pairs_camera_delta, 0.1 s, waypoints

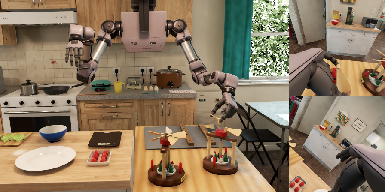R -310 -144 1321, 7 100 -4, 18 -5 -98, 96, tips 15 -12 123, 26 105 124, 5 106 125, -16 106 122, -40 102 103. L 350 103 1315, -59 81 0, -35 -26 90, 47, tips 15 -4 124, 24 -90 125, 5 -44 67, -12 -41 60, -27 -39 55. Base. Camera 1485, -2 -98 -21

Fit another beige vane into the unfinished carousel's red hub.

R: position x=+0 y=+0 z=-1 | L: position x=+0 y=-1 z=-1 rotation rx=+0.0 ry=+0.0 rz=+0.1 grip=-14 thumb thumb_x=+1 thumb_y=-6 thumb_z=+0 index index_x=-1 index_y=+5 index_z=+0 middle middle_x=+0 middle_y=+0 middle_z=+0 ring ring_x=+0 ring_y=+0 ring_z=+0 little little_x=+0 little_y=+0 little_z=+0 | base forward=-12 left=+4 turn_left=+0.0
